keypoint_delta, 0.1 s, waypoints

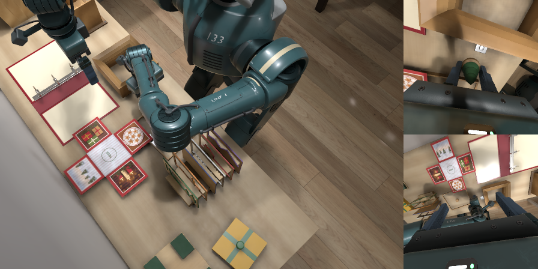R -297 674 492, 0 100 0, -61 0 79, 110. L -180 977 581, 0 100 0, 72 0 69, 40. Base. Camera 993, -1 91 41, 100 1 0

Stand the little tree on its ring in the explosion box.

R504487523438480443496509475 L480454473495501497502500503 B501499500
